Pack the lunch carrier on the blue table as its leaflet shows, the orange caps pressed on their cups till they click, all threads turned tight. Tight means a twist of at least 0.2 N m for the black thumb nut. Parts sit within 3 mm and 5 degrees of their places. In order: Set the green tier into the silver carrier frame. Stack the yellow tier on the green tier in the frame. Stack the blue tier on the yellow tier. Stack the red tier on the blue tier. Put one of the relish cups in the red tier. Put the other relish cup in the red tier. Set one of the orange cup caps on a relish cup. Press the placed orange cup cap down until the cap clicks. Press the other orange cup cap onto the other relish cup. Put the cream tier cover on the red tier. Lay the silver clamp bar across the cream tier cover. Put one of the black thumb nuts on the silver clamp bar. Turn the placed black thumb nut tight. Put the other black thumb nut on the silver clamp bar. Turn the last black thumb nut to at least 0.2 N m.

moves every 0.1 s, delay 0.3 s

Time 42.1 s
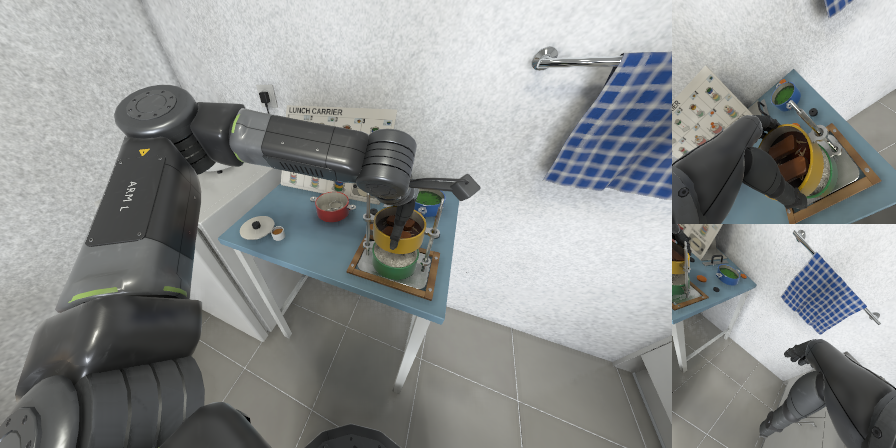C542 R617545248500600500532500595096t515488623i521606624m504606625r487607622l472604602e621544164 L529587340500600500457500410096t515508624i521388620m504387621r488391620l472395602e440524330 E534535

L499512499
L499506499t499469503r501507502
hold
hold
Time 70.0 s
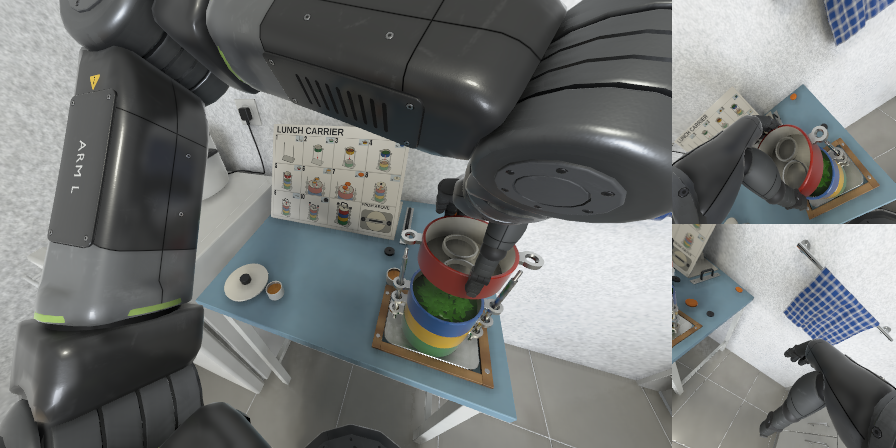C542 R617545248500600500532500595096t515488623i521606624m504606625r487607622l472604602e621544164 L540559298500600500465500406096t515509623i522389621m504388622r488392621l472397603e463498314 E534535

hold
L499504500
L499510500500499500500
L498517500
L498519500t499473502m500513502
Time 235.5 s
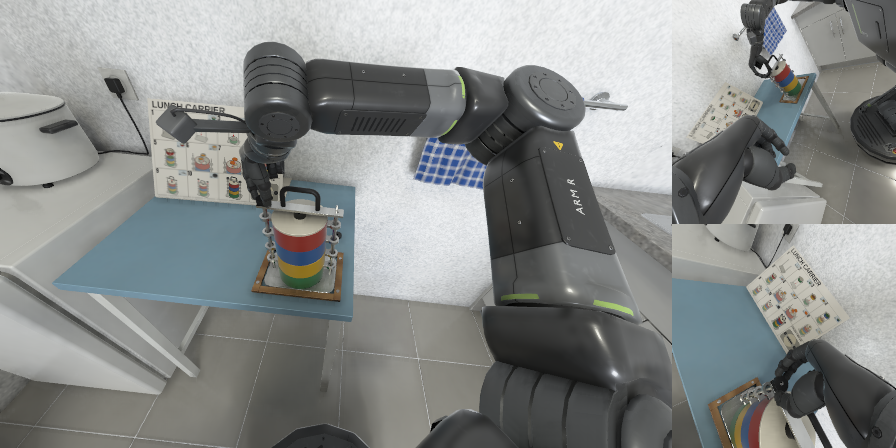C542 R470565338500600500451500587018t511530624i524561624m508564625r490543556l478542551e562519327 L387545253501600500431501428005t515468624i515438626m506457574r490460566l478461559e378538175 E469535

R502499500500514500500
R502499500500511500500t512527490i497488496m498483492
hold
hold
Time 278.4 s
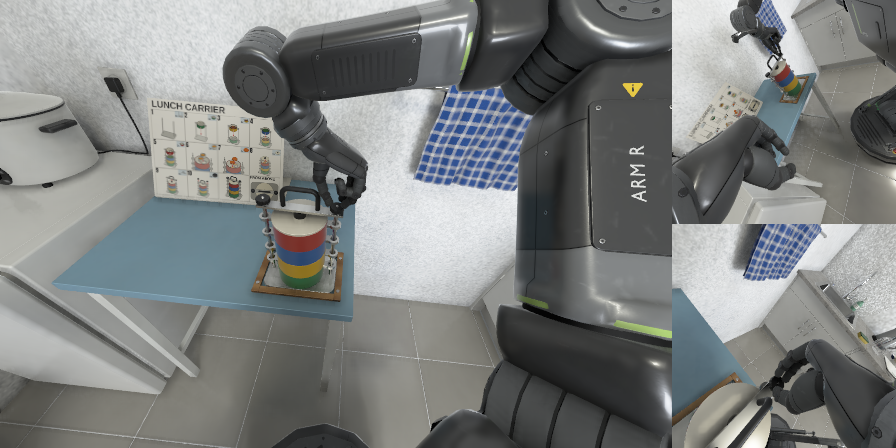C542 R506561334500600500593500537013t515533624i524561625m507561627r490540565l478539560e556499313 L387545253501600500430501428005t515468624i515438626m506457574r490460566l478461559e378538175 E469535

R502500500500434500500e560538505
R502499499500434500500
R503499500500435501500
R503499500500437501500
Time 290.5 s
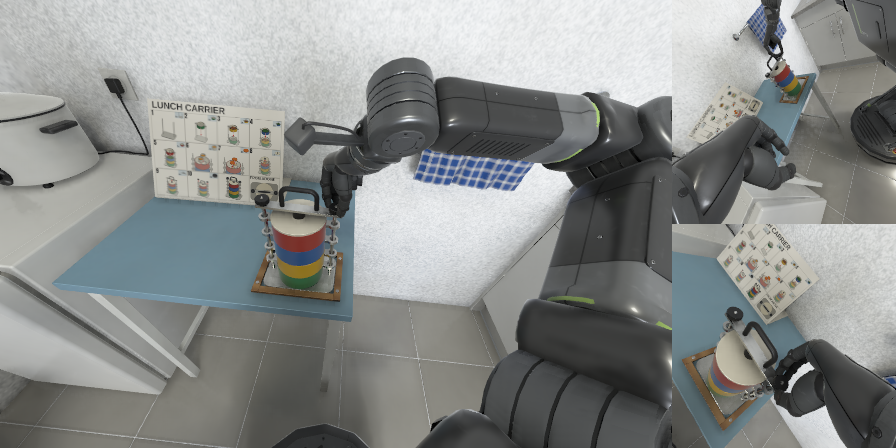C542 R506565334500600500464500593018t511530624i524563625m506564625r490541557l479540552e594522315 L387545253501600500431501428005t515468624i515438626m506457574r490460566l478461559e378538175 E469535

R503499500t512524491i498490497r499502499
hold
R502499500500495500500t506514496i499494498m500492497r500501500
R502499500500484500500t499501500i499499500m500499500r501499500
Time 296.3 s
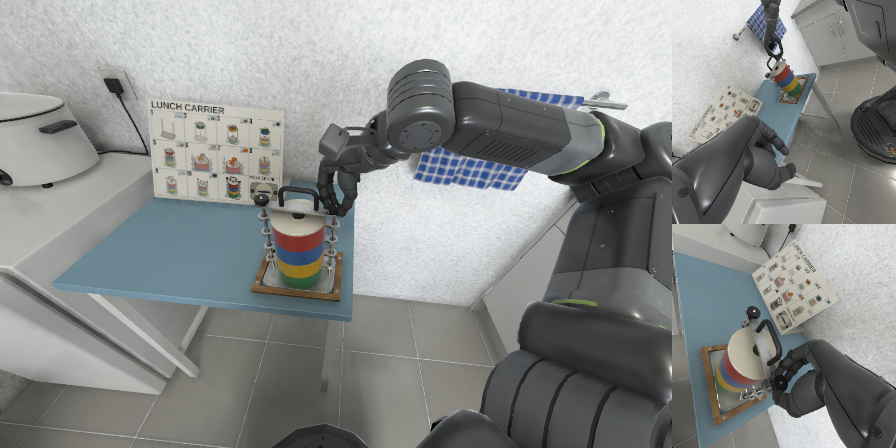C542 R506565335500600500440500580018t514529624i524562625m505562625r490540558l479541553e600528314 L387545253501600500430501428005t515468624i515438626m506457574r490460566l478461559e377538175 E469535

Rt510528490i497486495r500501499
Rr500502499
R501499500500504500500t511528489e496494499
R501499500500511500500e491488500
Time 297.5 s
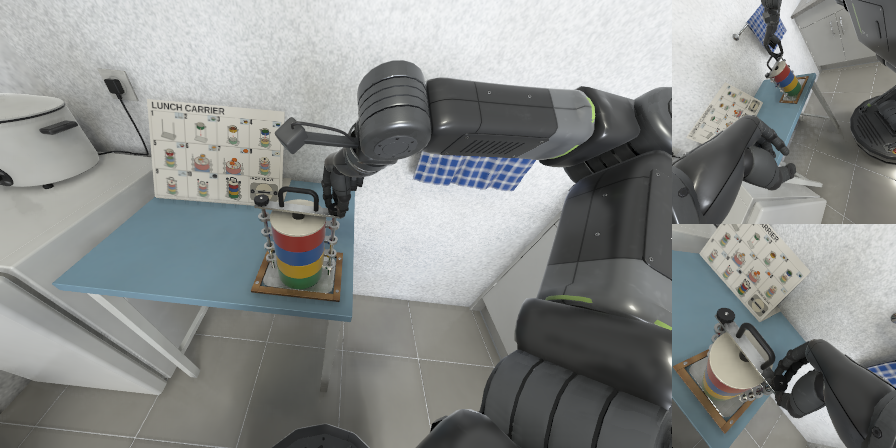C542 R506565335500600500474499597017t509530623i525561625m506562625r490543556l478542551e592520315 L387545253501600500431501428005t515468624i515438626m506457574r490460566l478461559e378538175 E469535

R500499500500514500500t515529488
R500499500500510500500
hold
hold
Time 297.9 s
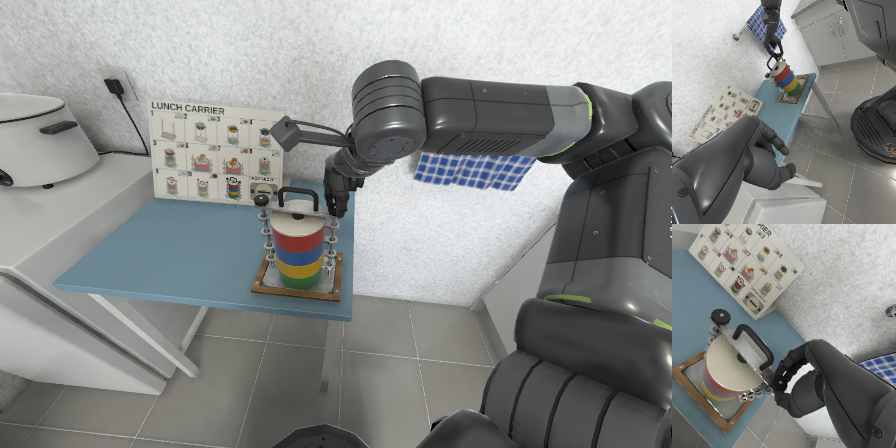C542 R506565335500600501483499598017t510529624i524562625m506561625r490543556l478542551e591519316 L387545253501600500431501428005t515468624i515438626m506457574r490460566l478461559e377538175 E469535

hold
R501499500500508500500
R501499500500515500500
R501499501500513500500
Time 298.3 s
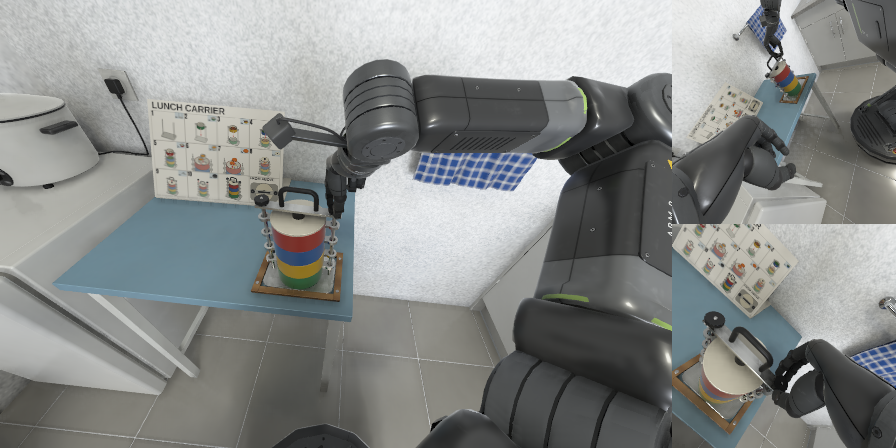C542 R506565335500600501488499599018t514529624i524562625m506561625r490543556l478542551e589518316 L387545253501600500431501428005t515468624i515438626m506457574r490460566l478461559e378538175 E469535

hold
R502499500500502500500
hold
hold
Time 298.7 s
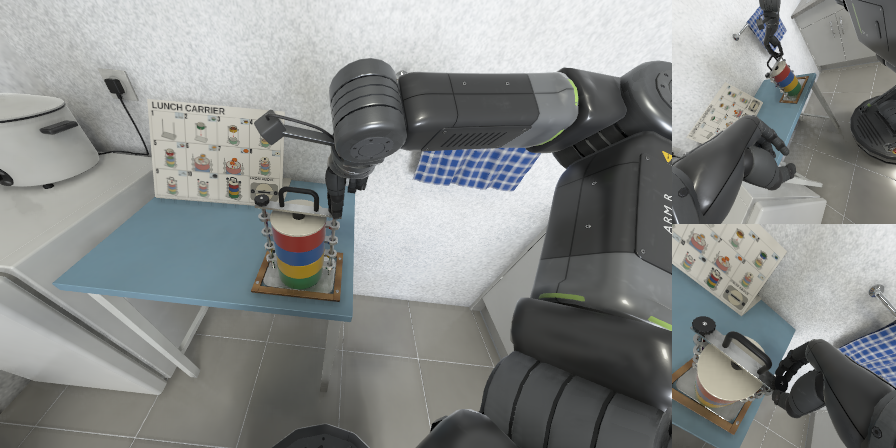C542 R506565335500600501501499600018t514529624i524561625m506562625r490543556l478542551e585515317 L387545253501600500431501428005t515468624i515438626m506457574r490460566l478461559e378538175 E469535

R501499500500489500500t506516496i499492498m500493498e510505497
R501499500500480500500t500499500i500499500m500499500
R502499501500482500500i500501500m500501500
Rt499499500i499501500m500502500
Rt499499500i499502500m500503500
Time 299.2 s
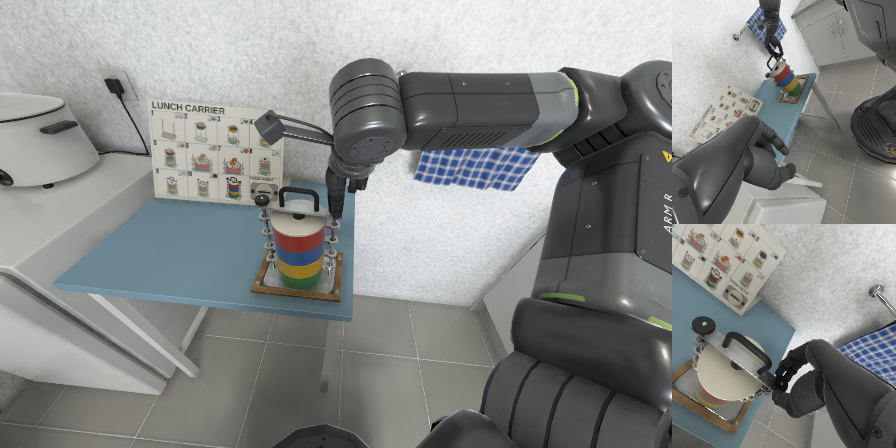C542 R506565335500600501497499600018t514529624i524562625m506562625r490543556l478542551e586516317 L387545253501600500431501428005t515468624i515438626m506457574r490460566l478461559e378538175 E469535

Rt499499500i500503500m500503500
Rt500495500i500507500m500507500r500500503l500499503
Rr500499504
Rt500498500r500497504l501498506
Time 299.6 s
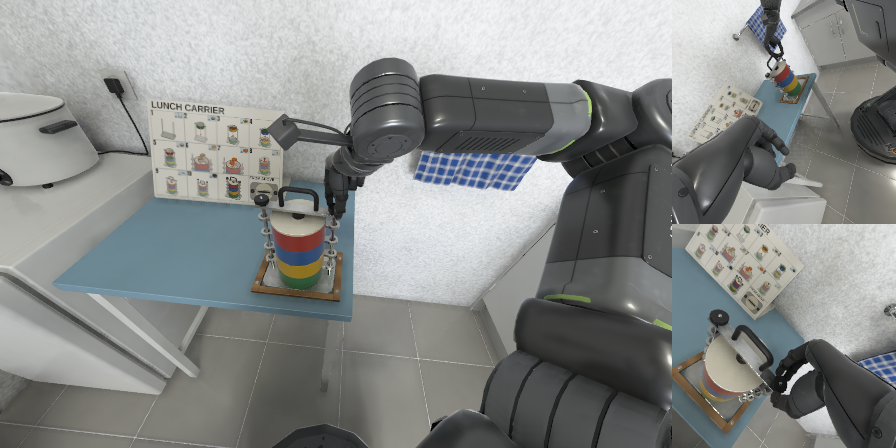C542 R506565335500600500481500598024t515525625i523564625m506564625r490543556l478542551e590519316 L387545253501600500431501428005t515468624i515438626m506457574r490460566l478461559e378538175 E469535

Rr500498505
R500499499t500501500r500499505l500500503
Rt500501500l500500502
Rr500500502l500500502
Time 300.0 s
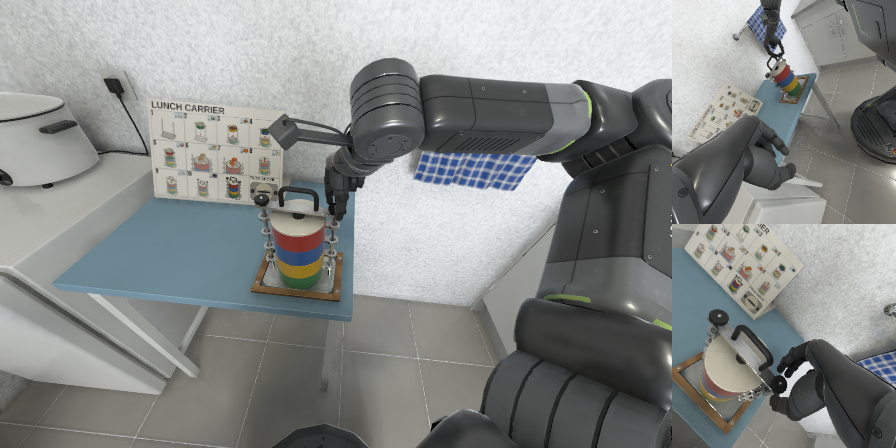C542 R506565335500600500482500598034t515521625i523570625m506570625r490541560l478540554e590519316 L387545253501600500431501428005t515468624i515438626m506457574r490460566l478461559e378538175 E469535

Rr500500502
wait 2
R501490499t500496500i500504500m500504500
R501478499
R502465500
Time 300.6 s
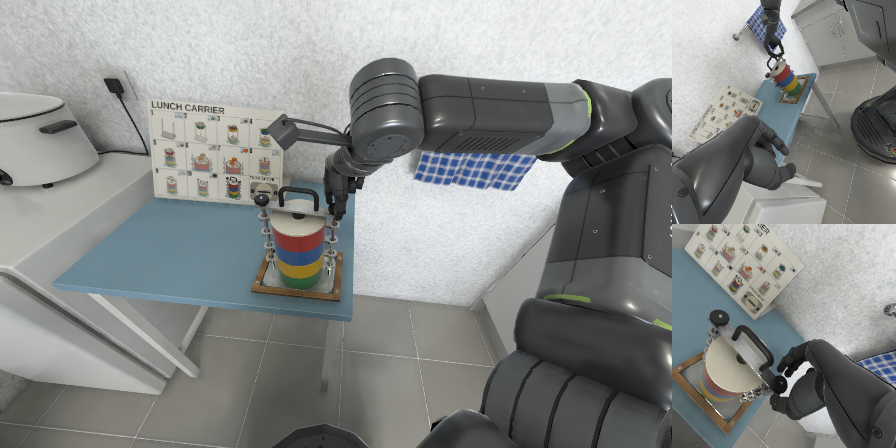C542 R506565335500600500482500598033t515522625i523571626m506571625r490540566l478539559e590519316 L387545253501600500430501428005t515468624i515438626m506457574r490460566l478461559e378538175 E469535

R505457501e501487491
R513455504
R521457508e511502494
R528460511e513508496
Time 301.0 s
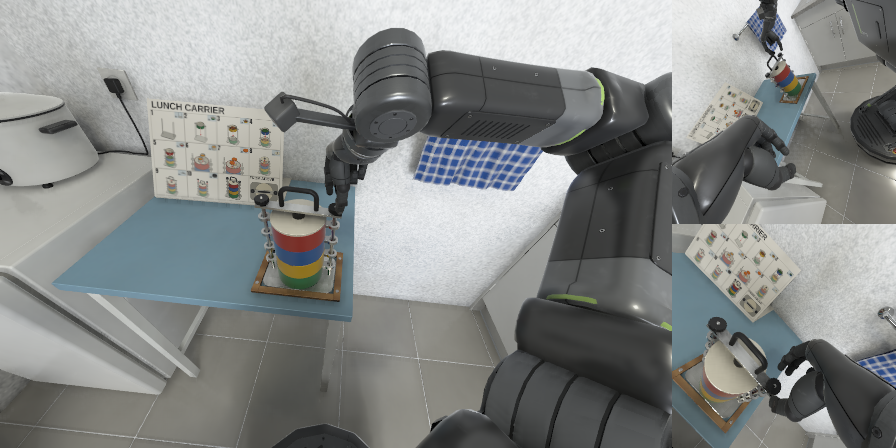C542 R506558335500600501482499598040t515519625i523574626m506574626r490540566l478539559e590517315 L387545253501600500431501428005t515468624i515438626m506457574r490460566l478461559e378538175 E469535

R529465511e513507495
R524472509e509502494
R517479506
R509488503
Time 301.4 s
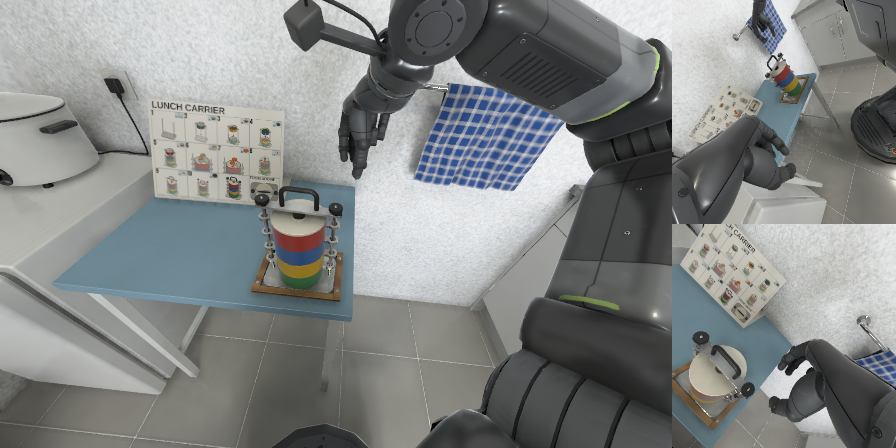C542 R513541338500600500482500598041t515519625i523575626m506575626r490540566l478539559e593516312 L387545253501600500431501428005t515468624i515438626m506457574r490460566l478461559e378538175 E469535

hold
R501499500
hold
hold
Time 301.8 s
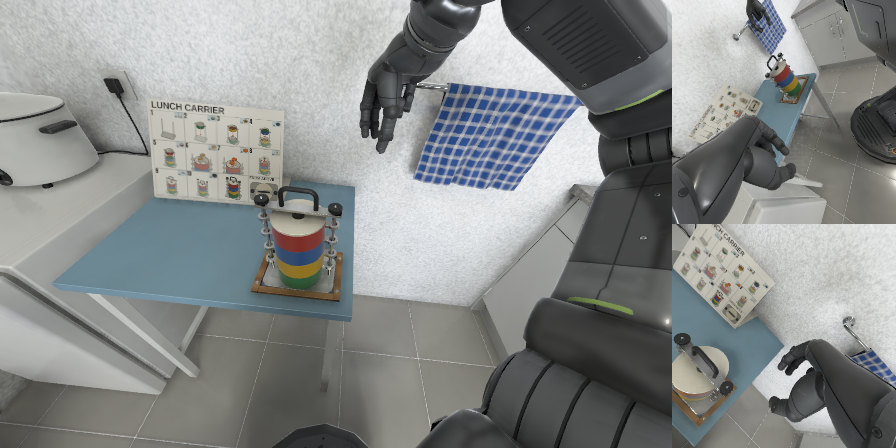C542 R519533340500600500482500598041t515519625i523575626m506575626r490540566l478539559e596517310 L387545253501600500431501428005t515468624i515438626m506457574r490460566l478461559e377538175 E469535

hold
hold
hold
hold
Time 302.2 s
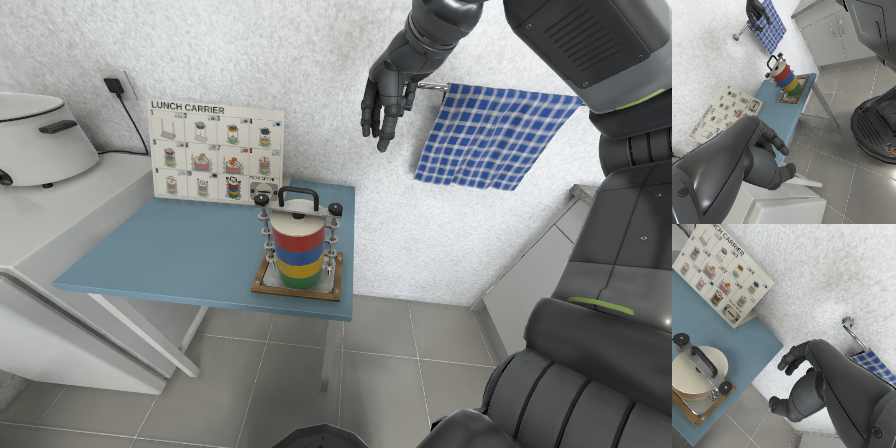C542 R520532340500600500482500598041t515519625i523575626m506575626r490540566l478539559e596517310 L387545253501600500431501428005t515468624i515438626m506457574r490460566l478461559e378538175 E469535

hold
hold
hold
hold
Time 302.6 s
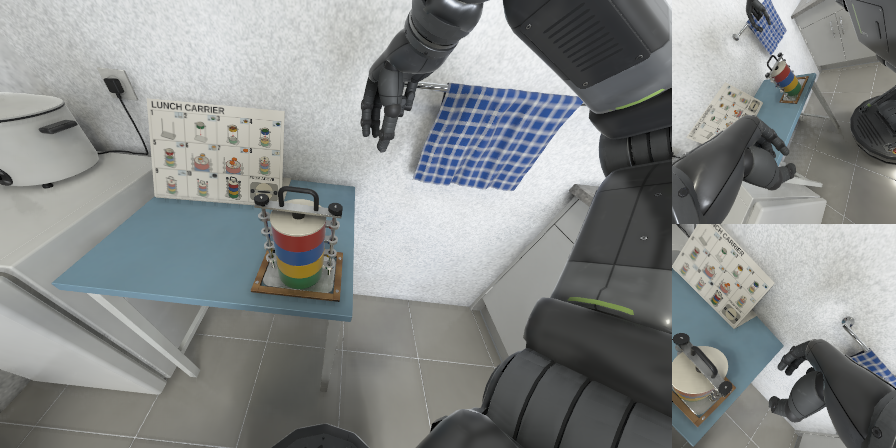C542 R520532340500600500482500598041t515519625i523575626m506575626r490540566l478539559e596517310 L387545253501600500431501428005t515468624i515438626m506457574r490460566l478461559e378538175 E469535

done
